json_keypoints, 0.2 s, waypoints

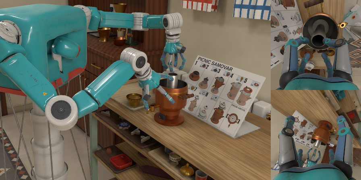R 509 8 248, 31 60 -74, -82 56 11, 126, tips 0 -73 123, 72 0 123, 0 72 123, -72 0 123. L 505 303 269, 8 9 -99, -7 -99 -10, 54, tips 0 33 123, 33 0 123, 0 -34 123, -33 0 123. Base. Camera 734 -1048 675, -27 89 -36, 95 30 4
{"right": {"points": [471.7, -64.4, 336.2, 568.7, -33.3, 239.4, 448.9, 48.7, 256.1], "thumb": [0.0, -72.6, 123.2], "index": [72.4, 0.0, 123.3], "middle": [0.0, 72.4, 123.3], "ring": [-72.4, 0.0, 123.3]}, "left": {"points": [495.5, 292.0, 387.7, 502.9, 266.7, 265.0, 507.9, 339.8, 272.3], "thumb": [0.0, 33.1, 123.1], "index": [32.8, 0.0, 123.1], "middle": [0.0, -33.9, 123.0], "ring": [-32.9, 0.0, 123.2]}, "base": [0.0, 0.0, 0.000]}

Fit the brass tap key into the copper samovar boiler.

{"right": {"points": [471.7, -64.1, 336.3, 568.6, -33.1, 239.4, 448.9, 48.9, 256.1]}, "left": {"points": [486.1, 300.5, 387.7, 500.8, 283.8, 265.3, 494.3, 348.1, 273.1], "thumb": [0.0, 30.1, 123.1], "index": [30.8, 0.0, 123.1], "middle": [0.0, -30.9, 123.0], "ring": [-30.9, 0.0, 123.2]}, "base": [-0.2, 0.0, 0.000]}
